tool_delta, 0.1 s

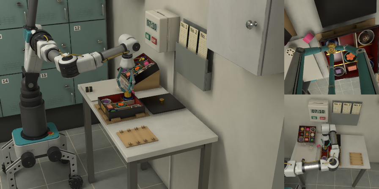R -82 966 2098, 0 100 0, -38 0 -93, 22, tips 0 -17 199, 15 9 199, -15 9 199. Base. Camera 1047, 0 43 90, 100 0 0

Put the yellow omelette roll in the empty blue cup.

R499500503500500500485t500510497i487492495m513492495 B500500500
